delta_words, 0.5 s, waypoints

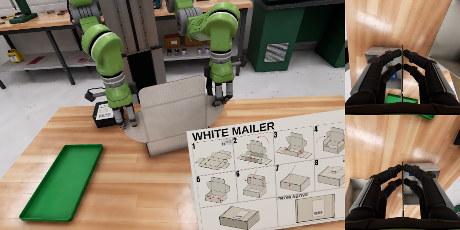R -184 409 475, 0 100 0, -26 0 97, 0, tips 18 -7 147, 18 9 148, -18 9 147, -18 -8 147. L 116 408 555, 0 100 0, 26 0 -97, 1, tips 19 8 147, 18 -9 147, -18 -8 147, -18 9 147. Base. Camera 601, -6 63 77, 99 10 0

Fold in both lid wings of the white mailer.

R down 1 tipaway 0t500527481i500461471m500462472r500537472 L right 0 close 1t500473483i500536476m500538473r500463474 B500500500
